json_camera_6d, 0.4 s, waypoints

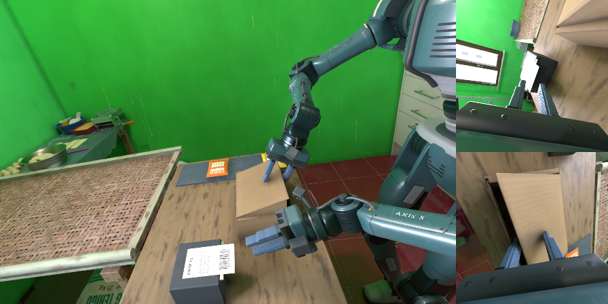R 138 84 711, -30 84 45, -95 -28 -10, 44. L 59 206 524, -89 40 23, 46 74 49, 26. Base. Camera 531, -18 -87 -46
{"right": {"position": [0.138, 0.084, 0.711], "rotation": [-0.043, 0.456, -0.889, -0.954, -0.283, -0.099], "gripper": 0.044}, "left": {"position": [0.059, 0.206, 0.524], "rotation": [-0.021, -0.539, 0.842, 0.465, 0.740, 0.486], "gripper": 0.026}, "base": [0.000, 0.000, 0.000]}

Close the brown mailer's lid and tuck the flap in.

{"right": {"position": [0.145, 0.083, 0.711], "rotation": [-0.053, 0.465, -0.884, -0.998, -0.008, 0.056], "gripper": 0.066}, "left": {"position": [0.051, 0.212, 0.524], "rotation": [0.009, -0.481, 0.877, 0.470, 0.775, 0.421], "gripper": 0.026}, "base": [0.000, 0.000, 0.000]}
